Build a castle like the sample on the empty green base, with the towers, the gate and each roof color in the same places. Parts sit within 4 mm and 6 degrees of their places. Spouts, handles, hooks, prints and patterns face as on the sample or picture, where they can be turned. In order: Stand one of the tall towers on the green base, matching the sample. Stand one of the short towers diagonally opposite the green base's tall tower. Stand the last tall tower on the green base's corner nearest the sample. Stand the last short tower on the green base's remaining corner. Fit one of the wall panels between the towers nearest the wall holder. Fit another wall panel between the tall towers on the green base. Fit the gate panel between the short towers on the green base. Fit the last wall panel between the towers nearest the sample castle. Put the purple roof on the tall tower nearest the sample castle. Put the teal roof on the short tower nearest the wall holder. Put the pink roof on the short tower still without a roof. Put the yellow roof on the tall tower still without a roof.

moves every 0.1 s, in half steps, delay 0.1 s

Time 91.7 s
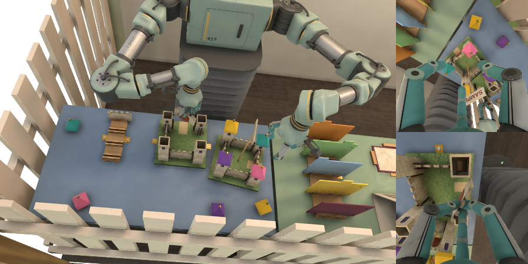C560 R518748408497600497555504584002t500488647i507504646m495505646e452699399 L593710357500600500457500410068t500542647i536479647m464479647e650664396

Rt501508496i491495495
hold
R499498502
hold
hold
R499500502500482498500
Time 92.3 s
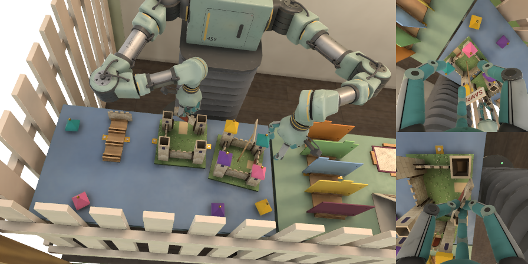C560 R518748408497600497555504584002t500488646i506504646m494504646e451698400 L593710357500600500457500410068t500542647i536479647m464479647e650664396

R499502502499462496500
R497502503497446495500m507492495
R497504505497442495500
R497504505497446497500
R499504504497456497500
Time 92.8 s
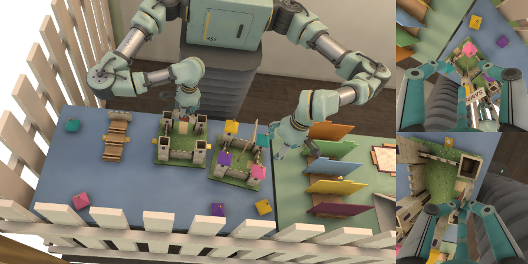C560 R518748408501600495530504595002t500488646i506504646m494504646e449697401 L593710357500600500457500410068t500542647i536479647m464479647e650664396

R499504502500470498500
R500504502500482498500
R499510502
R500516502
R499524502
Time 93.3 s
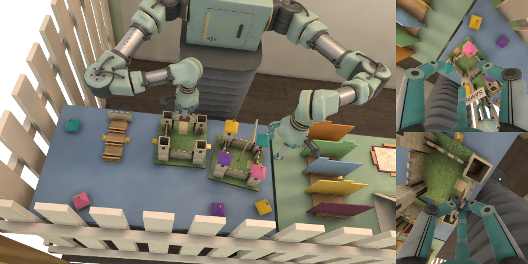C560 R518750409503600495512504599002t500488646i506504646m494504646e447696402 L593710357500600500457500410068t500542647i536479647m464479647e650664396

R500530502
R499534502
R500536502
R499536502
R500536502
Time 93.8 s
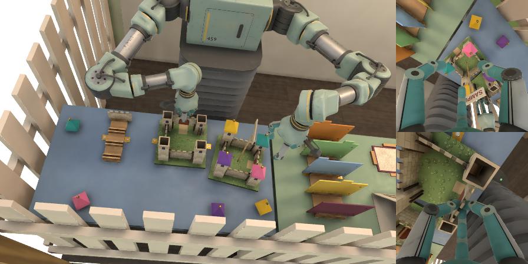C560 R518757408503600495512504599002t500488646i506504646m494504646e447700403 L593710357500600500457500410068t500542647i536479647m464479647e650664395

R499536502
R500534502
R499530502
R500522502
hold
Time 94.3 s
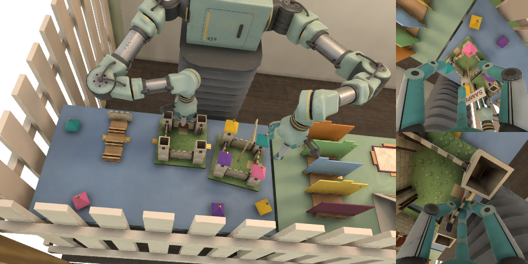C560 R518764408503600495512504599002t500488646i506504646m494504646e446705405 L593710357500600500457500410068t500542647i536479647m464479647e650664396

R500504502
R500500502
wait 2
Rt500504498i496498497m504496497
R500498502t500500501i499500500m501500500
Rt500499500i501501500m499501500
Rt500497500i502501500m497501500
Rt500496499i503502500m496501500
R499496502t500494499i507504500m492504500
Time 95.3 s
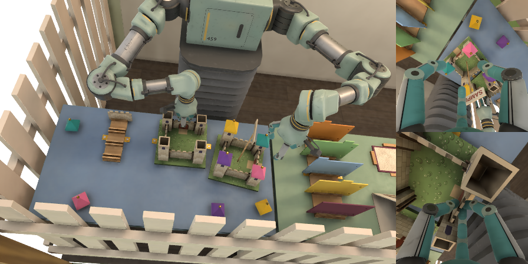C560 R518765409503600495512504599007t500485647i508505646m492506646e446706405 L593710357500600500457500410068t500542647i536479647m464479647e650664395

R499486502t500496500i507504500
R499474502t500499500
R500450502
R499430502t500501500
R493418496i501500500
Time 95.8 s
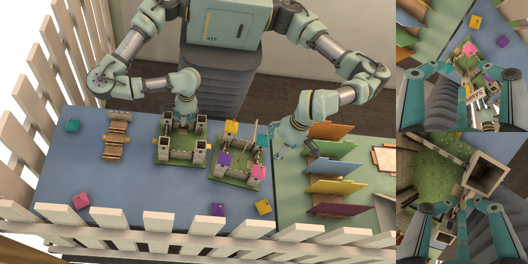C560 R518761409503600495512504599020t500481646i515509646m485509646e446704405 L593710357500600500457500410068t500542647i536479647m464479647e650664395

R482418486500498500500
R457438468
R431462447t500497500i503502500m497501500
R403484436502498501500
R386494432502496501500
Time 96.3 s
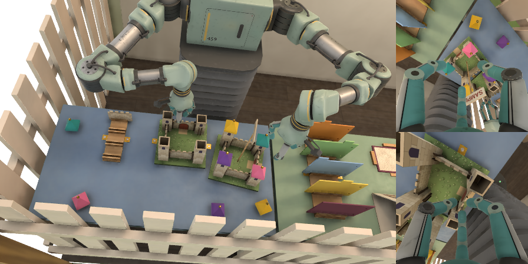C560 R511748403503600495511504599023t500480646i517510646m483510646e441694405 L593710357500600500457500410068t500542647i536479647m464479647e650664396

R374498441502494501500
R367500456
R363500481500496502500
R361500505501496504500
R364500533503496503500
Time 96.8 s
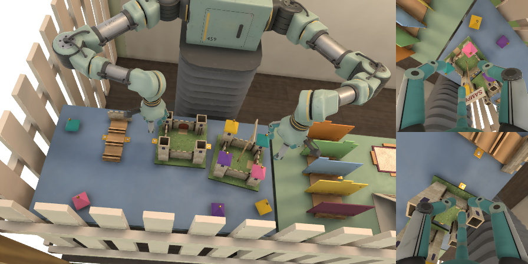C560 R485748393503600497508503600027t500478646i518511646m482510646e422688423 L593710357500600500457500410068t500542647i536479647m464479647e650664396

R372500555503496503500
R382500578503496503500
R393502591
R408506594502496501500
R427516587502496501500
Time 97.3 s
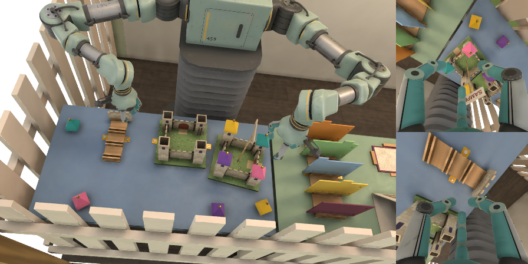C560 R460749405501600499506501600027t500478646i518511646m482510646e408684449 L593710357500600500457500410068t500542647i536479647m464479647e650664396

R450532564
R471546540
R488546518
R496536507
R500520502
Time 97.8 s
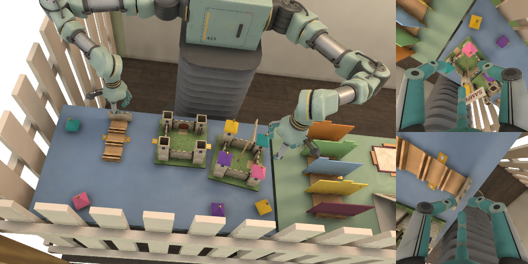C560 R451756415501600500504500600027t500478646i518511646m482510646e404683466 L593710357500600500457500410068t500542647i536479647m464479647e650664395

hold
R503500503
R503498503
hold
hold
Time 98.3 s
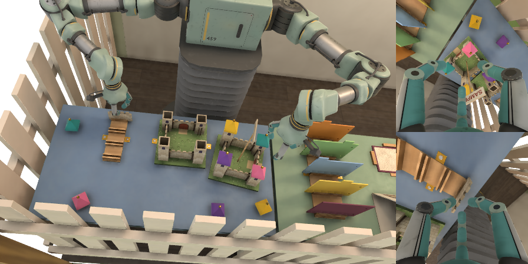C560 R451758415501600500504500600027t500478646i518511646m482510646e404683466 L593710357500600500457500410068t500542647i536479647m464479647e650664395

hold
hold
R504498501
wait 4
R502504501
R503514503
R503526503
